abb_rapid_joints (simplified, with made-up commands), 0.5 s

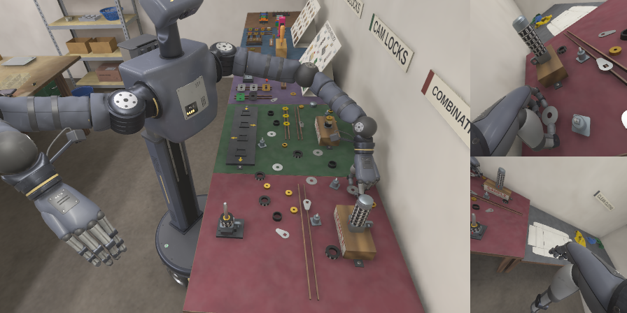R joints 64 124 -51 118 114 -60 -6, 331 -500 273, 0 0 -100, 100 9 0, 96, tips 15 -12 123, 21 106 124, 4 106 125, -13 107 122, -28 104 102. L joints 78 33 -91 60 108 -47 -32, 670 164 14, -6 -5 -100, -64 77 0, 20, tips 17 -22 107, 18 -71 108, 6 -43 64, -10 -41 58, -21 -41 52. Torso joints 685. Camera 759 -568 753, -48 58 -66, 79 60 -5
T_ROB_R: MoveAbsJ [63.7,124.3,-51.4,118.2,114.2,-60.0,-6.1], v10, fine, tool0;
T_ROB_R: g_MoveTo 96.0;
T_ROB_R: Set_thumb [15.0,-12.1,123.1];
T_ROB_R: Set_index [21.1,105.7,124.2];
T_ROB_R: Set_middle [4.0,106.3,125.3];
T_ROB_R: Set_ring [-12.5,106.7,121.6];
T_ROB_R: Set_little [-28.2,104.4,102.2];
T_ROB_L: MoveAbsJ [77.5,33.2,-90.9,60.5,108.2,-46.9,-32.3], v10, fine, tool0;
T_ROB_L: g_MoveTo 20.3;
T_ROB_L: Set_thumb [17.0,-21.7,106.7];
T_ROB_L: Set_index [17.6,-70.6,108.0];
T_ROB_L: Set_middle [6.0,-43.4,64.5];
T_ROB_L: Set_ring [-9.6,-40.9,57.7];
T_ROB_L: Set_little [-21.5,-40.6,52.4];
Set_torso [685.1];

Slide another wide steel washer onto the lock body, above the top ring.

T_ROB_R: MoveAbsJ [63.7,124.3,-51.6,118.3,114.2,-59.9,-6.1], v10, fine, tool0;
T_ROB_R: Set_thumb [14.9,-12.0,123.1];
T_ROB_R: Set_ring [-12.6,106.7,121.6];
T_ROB_L: MoveAbsJ [86.4,35.6,-96.3,79.0,100.2,-45.5,-10.4], v200, fine, tool0;
T_ROB_L: g_MoveTo 5.8;
T_ROB_L: Set_thumb [17.0,-28.7,104.7];
T_ROB_L: Set_index [18.8,-61.3,104.5];
T_ROB_L: Set_middle [6.0,-44.4,62.7];
T_ROB_L: Set_ring [-10.6,-43.6,55.2];
T_ROB_L: Set_little [-21.3,-41.1,51.4];
Set_torso [686.0];
